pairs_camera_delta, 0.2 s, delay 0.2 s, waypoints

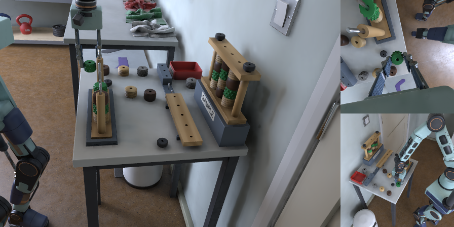R -282 -184 999, -10 82 57, -97 4 -23, 41. Camera 541, 11 -82 -57

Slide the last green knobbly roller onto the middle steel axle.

position x=+27 y=-61 z=-77 rotation rx=+0.2 ry=-0.2 rz=+0.3 grip=-11
